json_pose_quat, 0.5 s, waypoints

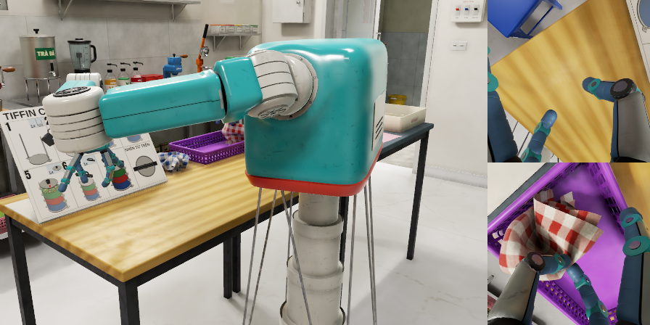R 498 -607 99, -1 0 -100, 12 99 0, 0, tips 0 -7 121, 75 0 122, 0 6 120, -76 0 122. L 479 239 127, 0 -1 -100, 100 -4 0, 46, tips 0 30 123, 96 0 108, 0 -29 123, -95 0 110. Base. Camera -223 1017 469, 37 -88 -29, -92 -39 0
{"right": {"position": [0.498, -0.607, 0.099], "rotation": [0.003, -0.062, -0.998, 0.001], "gripper": 0.000, "thumb": [0.000, -0.007, 0.121], "index": [0.075, 0.000, 0.122], "middle": [0.000, 0.006, 0.120], "ring": [-0.076, 0.000, 0.122]}, "left": {"position": [0.479, 0.239, 0.127], "rotation": [0.003, 0.720, 0.694, -0.003], "gripper": 0.046, "thumb": [0.000, 0.030, 0.123], "index": [0.096, 0.000, 0.108], "middle": [0.000, -0.029, 0.123], "ring": [-0.095, 0.000, 0.110]}, "base": [0.000, 0.000, 0.000]}

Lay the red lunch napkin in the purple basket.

{"right": {"position": [0.515, -0.554, 0.050], "rotation": [0.003, 0.119, -0.993, 0.002], "thumb": [0.000, 0.001, 0.115], "middle": [0.000, -0.006, 0.112]}, "left": {"middle": [0.000, -0.030, 0.123], "ring": [-0.097, 0.000, 0.108]}}
